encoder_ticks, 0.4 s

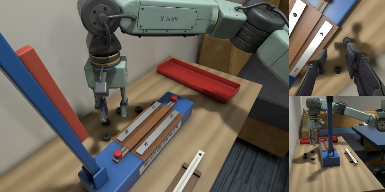R joints 19 109 -82 85 -72 98 -69, 719 241 118, 1 1 -100, 67 74 1, 38. Torso joints 540. Base. Camera 394 417 461, 58 -51 -63, -67 -74 -2
2267,3286,1111,3019,1229,3165,1262,38,540,0,0,2048

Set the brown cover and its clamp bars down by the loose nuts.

2347,3312,1129,3119,1272,3150,1487,88,539,0,0,2048
